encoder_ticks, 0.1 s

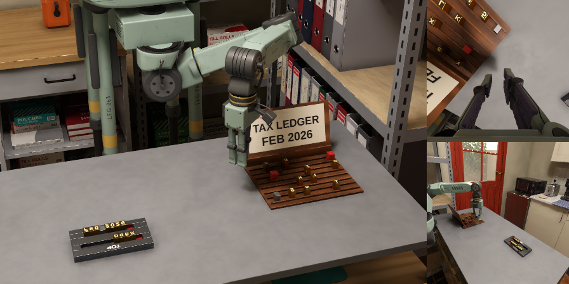R joints -77 110 71 117 64 96 -84, 613 89 104, 2 0 -100, 63 -78 1, 23. Torso joints 598. Base. Camera 1943 -467 998, -81 29 -51, 34 94 0
1174,3299,2854,3374,2775,3143,1094,23,598,0,0,2048

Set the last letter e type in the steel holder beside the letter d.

1092,3310,2864,3374,2767,3133,985,23,598,0,0,2048
